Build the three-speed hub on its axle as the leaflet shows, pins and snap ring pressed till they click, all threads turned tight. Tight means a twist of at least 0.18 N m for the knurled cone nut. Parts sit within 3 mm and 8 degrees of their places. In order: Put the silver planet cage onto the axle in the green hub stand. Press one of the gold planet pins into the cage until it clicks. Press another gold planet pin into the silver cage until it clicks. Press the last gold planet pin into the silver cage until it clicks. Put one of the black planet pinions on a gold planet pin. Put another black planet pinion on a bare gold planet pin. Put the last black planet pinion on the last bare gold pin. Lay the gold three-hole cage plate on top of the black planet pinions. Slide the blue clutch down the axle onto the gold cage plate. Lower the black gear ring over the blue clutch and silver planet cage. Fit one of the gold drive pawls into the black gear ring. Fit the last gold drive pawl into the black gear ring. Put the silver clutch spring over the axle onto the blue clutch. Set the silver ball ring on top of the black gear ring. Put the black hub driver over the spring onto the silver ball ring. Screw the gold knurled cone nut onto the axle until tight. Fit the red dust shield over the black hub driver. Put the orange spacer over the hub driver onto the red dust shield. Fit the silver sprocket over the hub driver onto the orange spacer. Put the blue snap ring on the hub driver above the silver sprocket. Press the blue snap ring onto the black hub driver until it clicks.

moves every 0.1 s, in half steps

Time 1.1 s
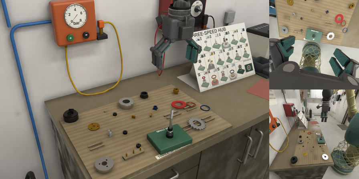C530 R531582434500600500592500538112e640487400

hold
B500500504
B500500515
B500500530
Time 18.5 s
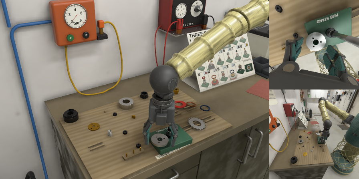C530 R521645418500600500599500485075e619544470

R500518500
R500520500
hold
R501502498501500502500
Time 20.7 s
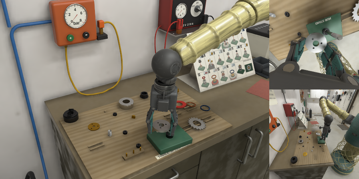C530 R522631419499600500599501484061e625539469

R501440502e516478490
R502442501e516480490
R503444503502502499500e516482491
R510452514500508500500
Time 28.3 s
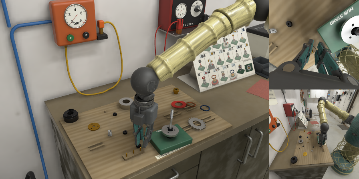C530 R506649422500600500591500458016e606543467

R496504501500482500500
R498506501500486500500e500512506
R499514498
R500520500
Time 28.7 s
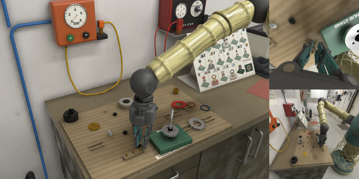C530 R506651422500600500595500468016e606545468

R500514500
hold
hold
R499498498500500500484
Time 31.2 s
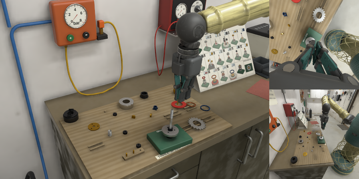C530 R541612433500600500561500421004e655534466

R522562506500526500500e515520508
R513566503500528500500e500500500
R505556497500524500500e479438466
R498538494502518499500e461386432
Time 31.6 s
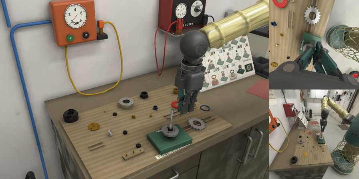C530 R544626434500600499545499411004e654531464

R495530495502516499500e450380420
R493536496502514499500e439402427
R491540498500512500500e437428442
R496538499e451460465
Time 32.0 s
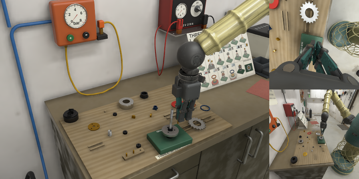C530 R543634434501600500535499406004e641510449

R498528499501502502500e471482483
R499514498
R502504499
hold
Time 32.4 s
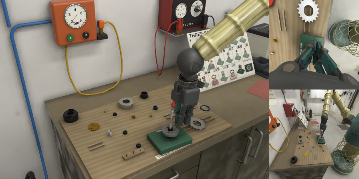C530 R543638434500600500534500406004e637507447

hold
hold
hold
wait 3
R491500496
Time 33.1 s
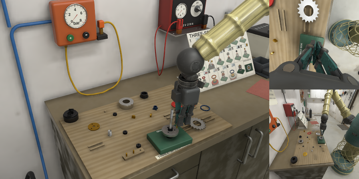C530 R543638434500600500534500406004e638508447

R483502492
R486504493e473486484
R495506497e478482479
R502508499e481484482
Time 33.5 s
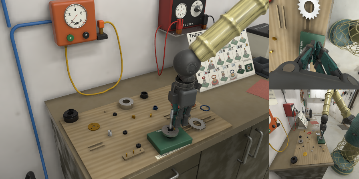C530 R540639433500600500534500406004e633505444

R502512499e481488484
hold
hold
hold
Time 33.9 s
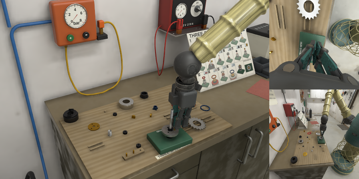C530 R541640433500600500534500406004e631503442

R500508500e485494492
R500514500e475488486
R499518498e471488483
R499518498e471490483
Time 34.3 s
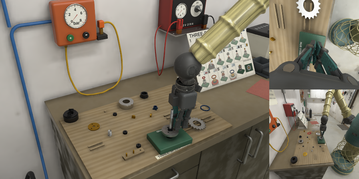C530 R540641433499600500534500406004e628501440

R500516500e478496489
hold
hold
hold
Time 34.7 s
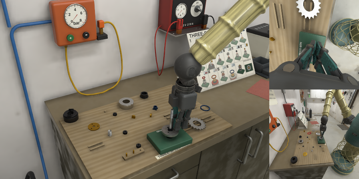C530 R540642433499600500534500406004e627500439

R500504500e485494492
R500500500501500496510e485488483
R499498498501500498508e488490487
Re494494493
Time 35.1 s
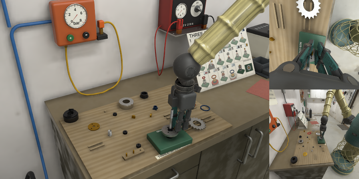C530 R540641433500600500534500406014e625499437

hold
hold
R500500500
hold
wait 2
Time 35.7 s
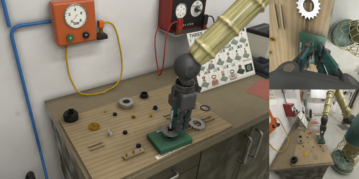C530 R540641433500600500534500406014e625499436

R500470500e504476470
R500440500e511452439
R499420496e525452437
R499418496e540470458
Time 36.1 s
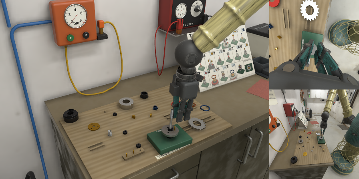C530 R540628432500600500534500406014e628491427

R494428500499496498500e540486481
R487442499499490498503
R473460491500482500503
R460472484500474500500
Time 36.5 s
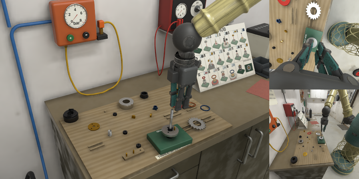C530 R536617431500600500544500410017e634489424

R452484484499468498500e477516523
R450492484498464501500
R448496483498464501500
R449498481500464500500
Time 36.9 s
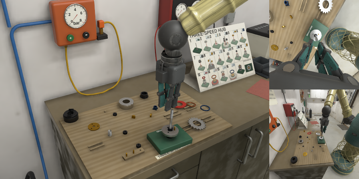C530 R526615428501600500566500425017e628492428

R451510480500466500500e458520522
R456526483501470502500e455526527
R457548487499468502500
R452562484498464501500
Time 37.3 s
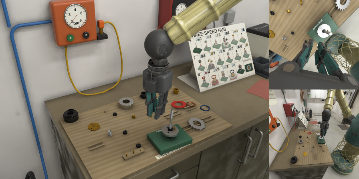C530 R516622424500600500582500443017e617497433

R447568481500464500500e426540524
R449568481501466502500e427542522
R456564483499468502500e435540520
R460560484499470502500e440540516
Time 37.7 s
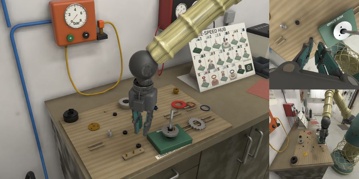C530 R505637421501600500594499466017e601506438

R465552487501474502500e449536512
R472542489501480502500e459530509
R483536492500488500500e469522506
R493534496500494500500
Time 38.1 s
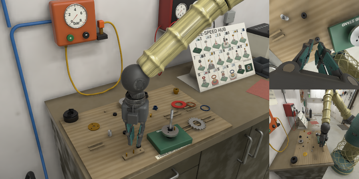C530 R500646419501600500598499479017e591513440

R496524499
R498510499
hold
hold
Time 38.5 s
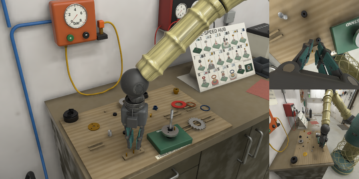C530 R499648419501600500598499479017e589514440

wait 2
R500508500
R500518500
R500520500
R500518500
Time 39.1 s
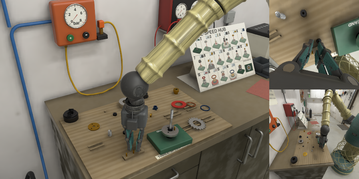C530 R499651419501600500598499479017e587515440

R502510499
hold
hold
R499500498500500500483
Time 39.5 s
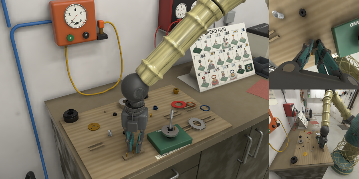C530 R499653419501600500598499479017e586516440

hold
hold
hold
hold
hold
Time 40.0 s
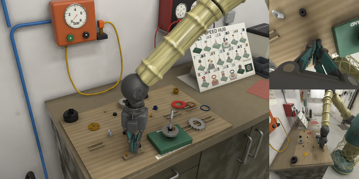C530 R499653419501600500598499479004e586516440

R501476502500498500500e518496505
R503456505500494500500e531490508
R508456514500484500500e540494516
R513468524500474500500e542504526
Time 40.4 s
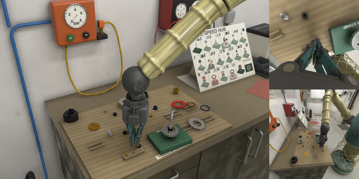C530 R500646420500600500599500485004e592514442

R518474535500468500500e546510533
R521474540500464500500e551512536
R525474541500464500500
R527476540500464500500
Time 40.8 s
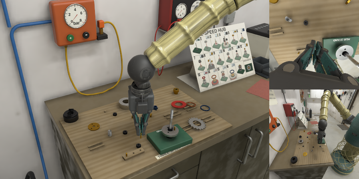C530 R505640429500600500599500511004e603517449

R527476540500462500500
R529478540499462498500e554520531
R532482535499464498500e554522531
R533484530500464500500e550518526
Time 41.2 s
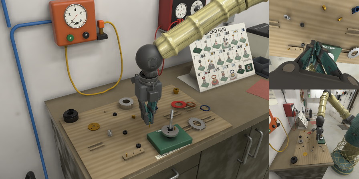C530 R512636437500600500592500538004e615521456

R533486524500462500500e549514522
R532488518502462499500e544516519
R532494510502464499500
R530498502500468500500
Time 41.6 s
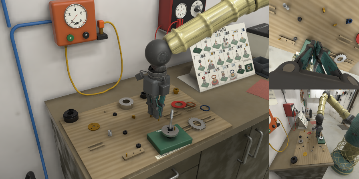C530 R519633441500600500578500563004e626524460

R528502495499472498500
R525506491499476498500
R514518492500482500500
R507528494e499516511
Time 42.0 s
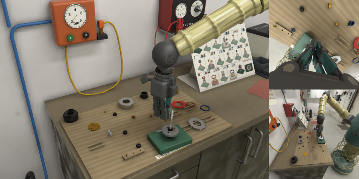C530 R524635440500600500565500576004e630526462

R503520497500498500500
hold
hold
hold
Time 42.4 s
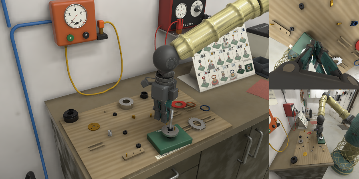C530 R525638440500600500564500576004e630528463

hold
hold
hold
hold
hold
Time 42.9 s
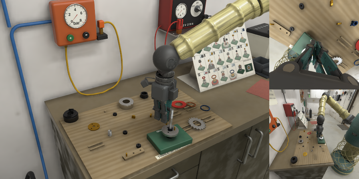C530 R525638440500600500564500576004e630528463

R505502495
R510504489
R506504492500498500500
R501504496
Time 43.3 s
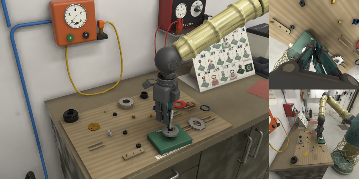C530 R526638438500600500564500577004e630527463

R499508498
R500512500
R500508500
hold
hold
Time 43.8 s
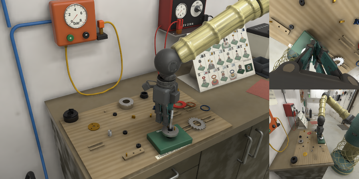C530 R526640438500600500564500577004e630528463

R500508500
R500514500
R500518500
R500520500
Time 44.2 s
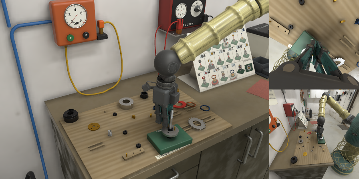C530 R526642438500600500564500577004e629528463

hold
hold
hold
R500506500
R500500500500500500510
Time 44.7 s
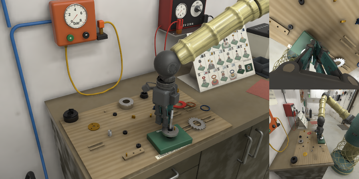C530 R526642438500600500564500577004e629528463

R500500500500500500508
hold
hold
hold
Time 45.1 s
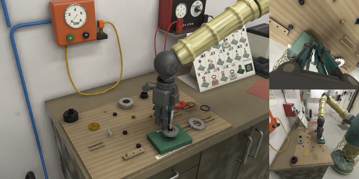C530 R526642438500600500564500577014e629528463

hold
R494482502500496500500e504500501
R487466506500490500503e506498500
R479468506500482500503e498500501
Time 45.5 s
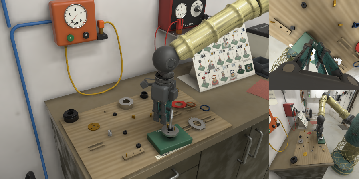C530 R524637439500600500560500580014e629528463

R472482503500476500503e484506500
R461494494500470500503e467508501
R457500485500466500503e456508499
R452502476500466500503e450508499
